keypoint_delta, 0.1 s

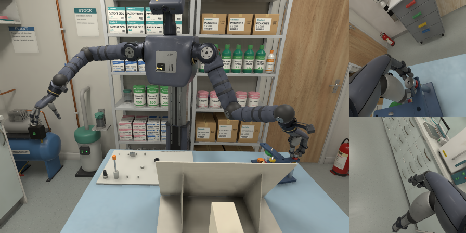R -676 430 1024, 0 100 0, -70 0 -71, 96, tips 15 -12 123, 21 106 124, 4 106 125, -13 107 122, -28 104 102. L 530 475 781, 0 100 0, -92 0 -39, 21, tips 15 -28 125, 24 -64 126, 7 -63 126, -10 -40 66, -21 -39 60. Base. Camera 615, 0 37 93, 100 -1 0

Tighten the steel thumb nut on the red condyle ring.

R500500500t500500500 L500500500514500506486500494t501488496i499502498m499502497r500500497l500500498 B500500500
